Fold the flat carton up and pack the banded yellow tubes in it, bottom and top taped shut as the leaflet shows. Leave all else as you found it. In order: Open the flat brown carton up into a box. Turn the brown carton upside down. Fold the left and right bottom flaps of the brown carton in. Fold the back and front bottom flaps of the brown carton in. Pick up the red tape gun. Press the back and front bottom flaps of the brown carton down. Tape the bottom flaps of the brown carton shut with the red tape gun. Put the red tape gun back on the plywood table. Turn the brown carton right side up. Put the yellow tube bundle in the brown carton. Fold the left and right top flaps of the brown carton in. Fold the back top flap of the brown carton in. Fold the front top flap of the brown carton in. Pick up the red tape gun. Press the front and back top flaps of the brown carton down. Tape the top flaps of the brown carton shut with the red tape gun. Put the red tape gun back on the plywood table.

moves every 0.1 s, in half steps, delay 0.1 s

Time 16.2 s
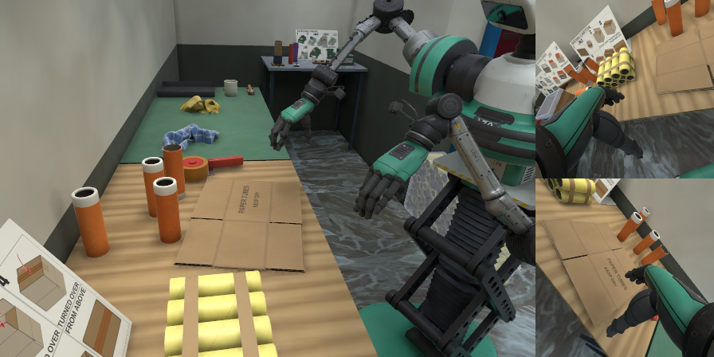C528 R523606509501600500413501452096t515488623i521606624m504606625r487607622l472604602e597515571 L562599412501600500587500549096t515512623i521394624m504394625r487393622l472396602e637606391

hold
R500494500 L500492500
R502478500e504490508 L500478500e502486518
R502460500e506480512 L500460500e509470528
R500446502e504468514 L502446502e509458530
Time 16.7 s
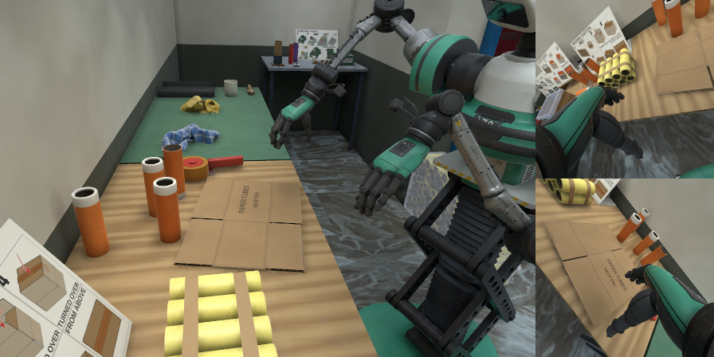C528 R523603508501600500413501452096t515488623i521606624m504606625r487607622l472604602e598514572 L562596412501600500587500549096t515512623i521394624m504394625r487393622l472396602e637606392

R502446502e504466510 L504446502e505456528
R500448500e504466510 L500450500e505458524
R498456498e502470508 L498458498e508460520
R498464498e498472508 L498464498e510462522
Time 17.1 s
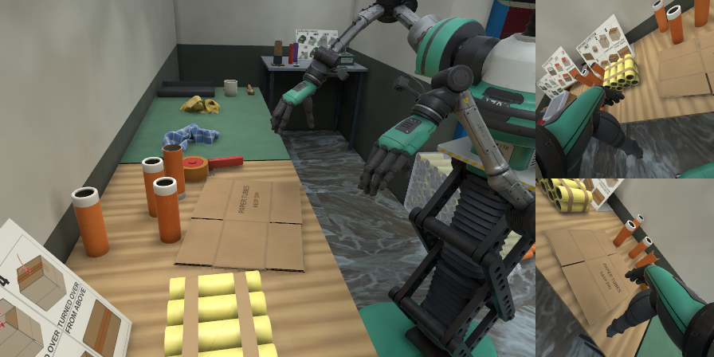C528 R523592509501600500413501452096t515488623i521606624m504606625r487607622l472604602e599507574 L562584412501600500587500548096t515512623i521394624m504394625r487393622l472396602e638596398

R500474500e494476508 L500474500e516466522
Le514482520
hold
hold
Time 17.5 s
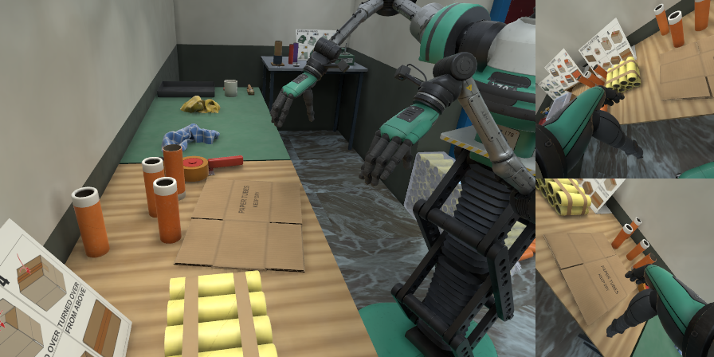C528 R523588509501600500413501451096t515488623i521606624m504606625r487607622l472604602e598502575 L562580412501600500587500549096t515512623i521394624m504394625r487393622l472396602e640589402

hold
hold
B500499499
B504493491
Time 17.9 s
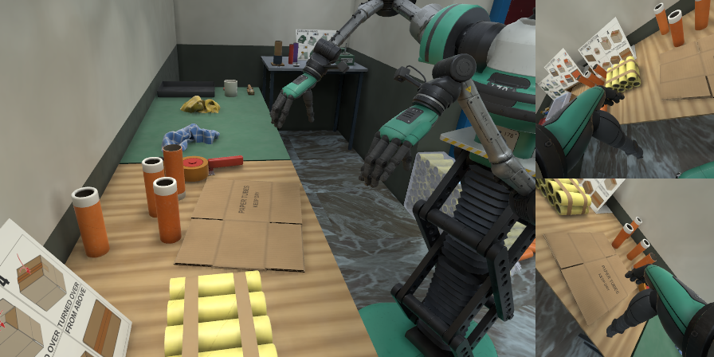C528 R523588509501600500413501452096t515488623i521606624m504606625r487607622l472604602e598502575 L562580412501600500587499549096t515512623i521394624m504394625r487393622l472396602e640590402

B510482476
B517468460
B521457446
B525449436
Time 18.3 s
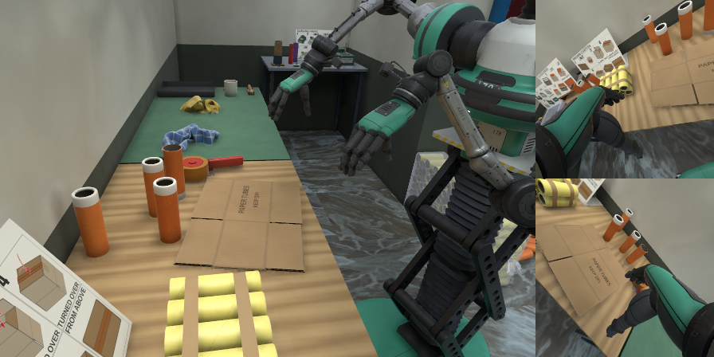C528 R520587524500600501409500459096t515488623i521606624m504606625r487607622l472604602e598502583 L551580424500600500591500541096t515512623i521394624m504394625r487393622l472396602e630590408

R494504508 B527445431
B527445432
B524451438
B520459448
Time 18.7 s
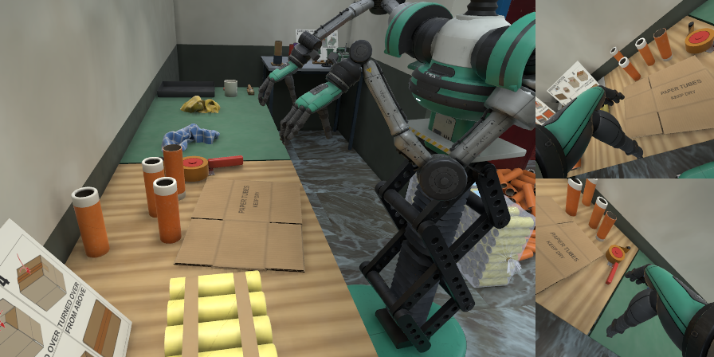C528 R512588566501600500403501477096t515488623i521606624m504606625r487607622l472604602e602502607 L523581462501600499597499523096t515512623i521394624m504394625r487393622l472396602e600590428

L506496494 B515470462
B509483479
hold
hold
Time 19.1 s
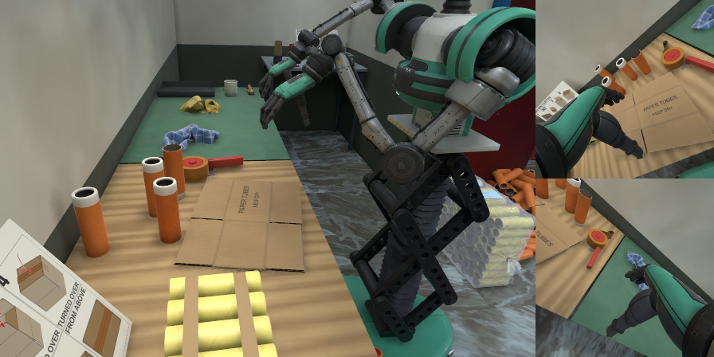C528 R512589586501600499401501486096t515488623i521606624m504606625r487607622l472604602e607502620 L514580482501600499599499514096t515512623i521394624m504394625r487393622l472396602e584590443

hold
hold
hold
hold
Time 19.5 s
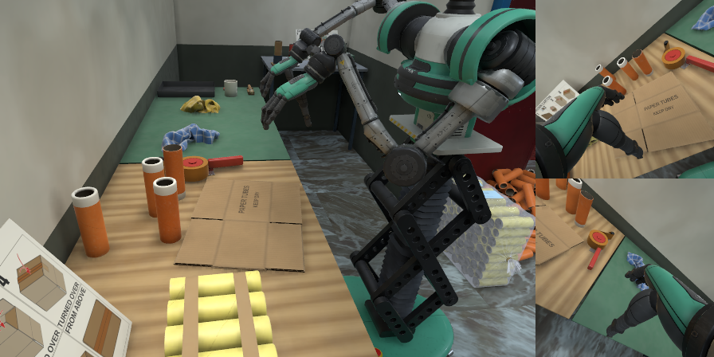C528 R513588584501600500401501486096t515488623i521606624m504606625r487607622l472604602e607502620 L515580480500600500599500514096t515512623i521394624m504394625r487393622l472396602e584590443

hold
hold
hold
hold
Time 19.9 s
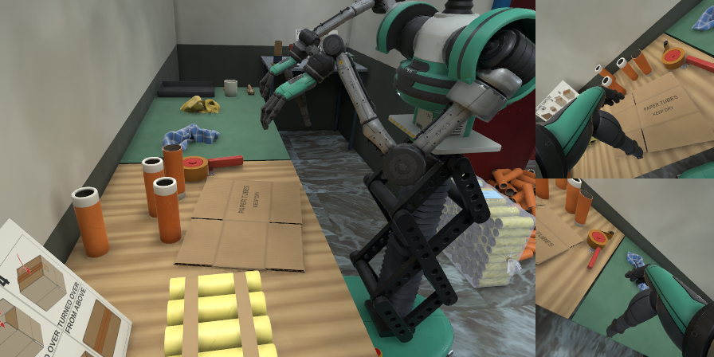C528 R513588585501600500401501486096t515488623i521606624m504606625r487607622l472604602e606502620 L514580480501600499599500514096t515512623i521394624m504394625r487393622l472396602e584590443

R496508484500502500500t500501500i500499500r500499500l500499500 L494510482500502500500t500499500r500502500l500501501e503502474
R491518466t500502501i500498501m500497500r500497500l500498501 L489522460t500492502i500504501m500502500r500506500l500504502e507502442
R487530440500504500500t500506502i500497501m500498500 L482538430500504500500t500499501i500502501r500502500l500501501e512498406
R482536422500506500500t500504501i500496501m500498500r500498500 L478546412500506500500t500495501i500505501m500505500r500505500l500501501e521492387
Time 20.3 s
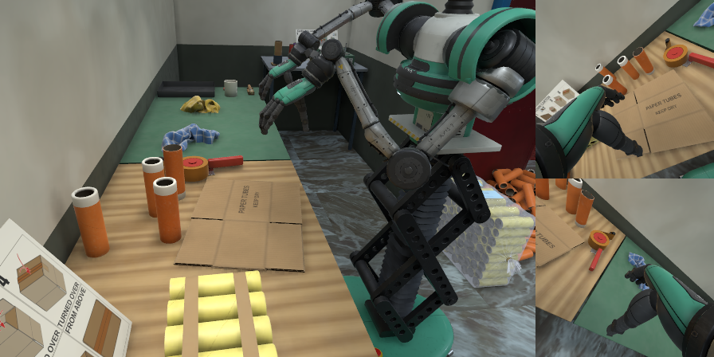C528 R512590580501600500401501487096t515489623i521604625m504605625r488604622l472603603e604506621 L513583475500600499599500513096t515508624i521397625m504395625r488397622l472398604e584590438

R480540414500508500500t500504501i500497501r500497500l500498501 L476550403502508500500t500496500i500506500m500505500r500505500e536494399
R480540416500508502500t500510502i500495501m500498500r500495500l500497502 L476550403502508500500m500507500l500503502e544498423
R482542418500508502500t500502500i500497500m500495500r500496500l500499501 L476552405500508500500i500504500r500505500l500504502
R482542418500508502500t500502499i500497499m500495500r500496500l500498501 L476552405500506502500t500496500i500505500m500505500r500505500l500506503
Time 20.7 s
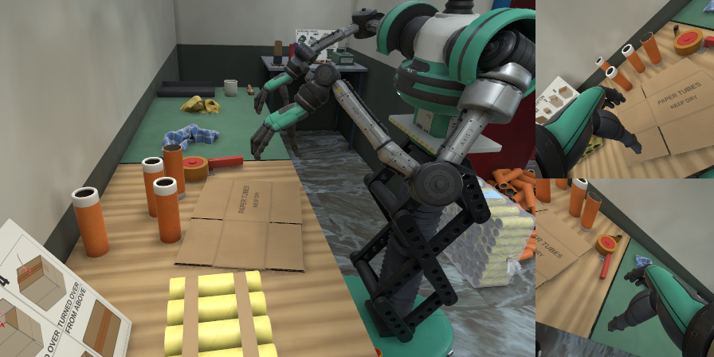C528 R508599563501600500400501493088t515498626i521599626m504603625r488600622l472601604e593526623 L508594455501600500600499507087t515505624i521403625m504402625r488402622l472400605e590589418

R480540416500506500500i500499499m500495500l500497501 L476552405500506502500t500493500i500505500m500505500r500505500l501507503
R482540414500506500500t500506500i500498500r500496500l501495502 L476552403500508500500t500503499i500505500m500507500r500505500l501508503
R482540416502506502500t501523501i500488501m500492500 L476552403500508500500t500509498i500505500r500505500l500504501
R482542416502508502500t500503500i500495500m500496500r500496500l500496502e453584435 L476552403500506502500i500505500m500507500r500505500l500505501
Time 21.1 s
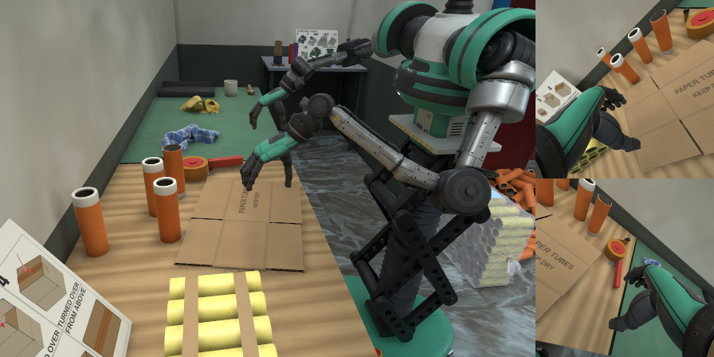C528 R504607546501600499400501498081t515501625i521596626m504597625r488596622l472597606e583553616 L503605436501600500600499501078t515502625i521409625m504409625r488409622l473409608e599588408

R482542416500508500500t500501500i500499500m500499500r500497500 L476550405500506502500i500505500r500505500l500506501
R482542420500506500500t499491499i500502499m500498500r500497500l500498501 L476552409500506502500i500505500m500505500r500505500l500507501
R483548436500504502500 L478556424500506500500i500505500m500505500r500505500
R483556458500504502500 L481562446i500505500m500505500r500505500
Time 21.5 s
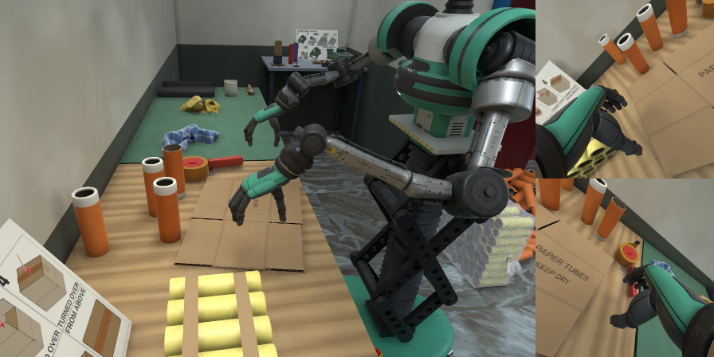C528 R500616529501600500400501503072t515505625i521591625m504593625r488592622l472593608e573569602 L497616416500600500600500497078t515508624i521416625m504415625r488415622l473416610e602586402

R484566482 L481568472t500486502i500505500m500502500
R484572500 L484572490500500502500t500470502i500511499m500505499
R484574508 L484574496t500495500i501500500m500501500
R486572508 L484572496t500500498i500497500
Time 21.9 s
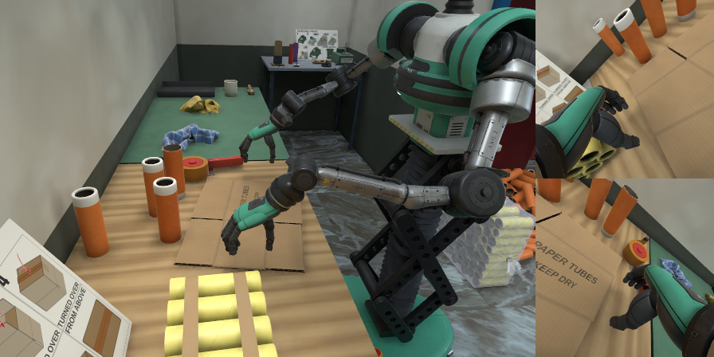C528 R496630526500600500400500505073t515503625i521590625m504591625r488592622l472593608e572575594 L494630410501600500600499495051t515489626i521425625m504420625r488419622l472418610e601586403

R488560506e502510490 L486560498t500501498
R492544502 L490542498t500497500i499500500m500501500
R496522502 L496522500t501481499i500510499m500505499
Lt500497500i500499500m500499500
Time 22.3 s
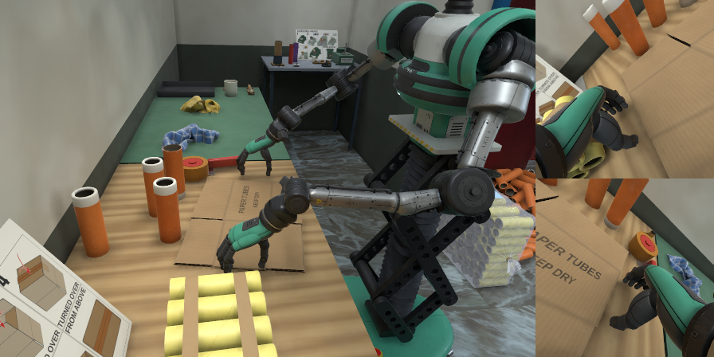C528 R494642527500600500400500504073t515503625i521590625m504591625r488592622l472593608e572578592 L491642410501600500600499495055t515491625i521421625m504420625r488419622l472418610e599587406

Lt500499499m500498500
Lt499505500
hold
hold
R500504500 L500504498
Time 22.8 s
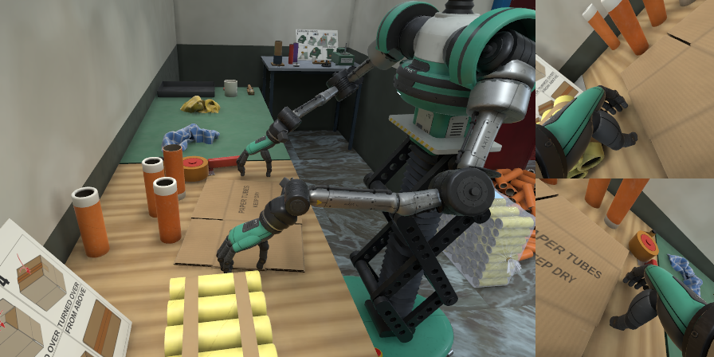C528 R494642527500600500400500505073t515503625i521590625m504591625r488592622l472593608e572578591 L491642410500600500600500495053t515487624i521420625m504419625r488419622l472418610e599588407

R502510498 L502510498
R502518498 L502518500
R500524498 L502524500
R500522498 L500522500
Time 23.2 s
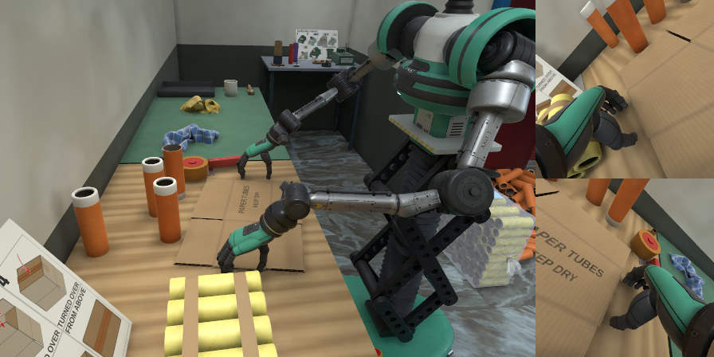C528 R494645527500600500400500505073t515503625i521590625m504591625r488592622l472593608e573579591 L491645410500600500600500495053t515487624i521420625m504419625r488419622l472418610e599588407

R500514498 L500514500
R500506500
R502504502 L502502500
L500504500
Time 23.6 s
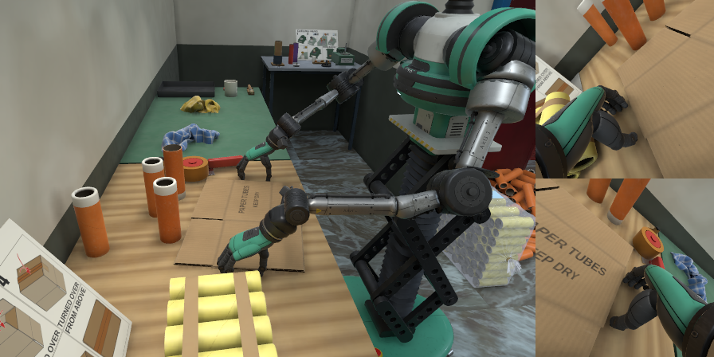C528 R494647526500600500400500505073t515502624i521590625m504591625r488592622l472593608e573580590 L491647410500600500600500495053t515487624i521420625m504419625r488419622l472418610e598588408

L500504500
L500504500t500499500
R500504500 L500504500
hold
Lt500498500
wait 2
R502502496 L500502504
R502502492 L500502510t500497500
R504502486t501500500 L502502518
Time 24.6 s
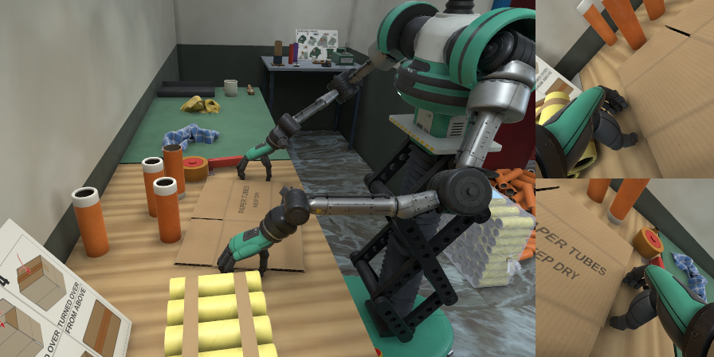C528 R494647526500600500400500505073t515503624i521590625m504591625r488592622l472593608e573580589 L491647410500600500600500495053t514488624i521420625m504419625r488419622l472418610e598588408

R504502486502498498500m500499501 L508500522
R510502496502496498500 L525500527500496500500t502499500
R516502508500492500500 L543502533500492500500
R522504520498488500500 L557502539502492500500t501501500
